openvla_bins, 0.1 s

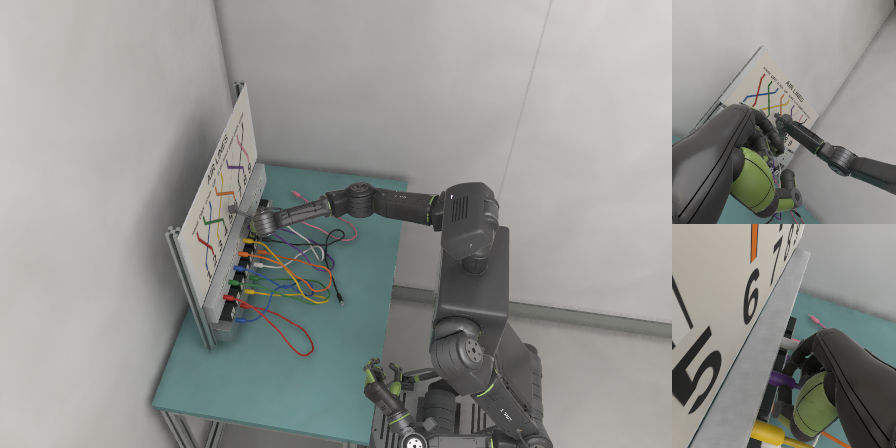R -267 19 2048, -38 53 76, 24 -73 63, 1, tips 15 36 105, 18 58 108, 7 45 62, -10 43 56, -22 42 51. L 126 352 1651, 10 -82 57, 88 34 34, 17, tips 17 -25 106, 17 -69 108, 6 -44 75, -10 -40 66, -21 -39 59. Base. Camera 1746, -2 -64 -77

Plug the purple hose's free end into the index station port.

127 128 128 115 126 130 0 128 128 128 128 128 128 128 128 128 128 128 128 128 128 128 128 128 128 128 128 128 45 128 128 128 128 128 128 128 128 128 128 128 128 128 128 128 128 128 128
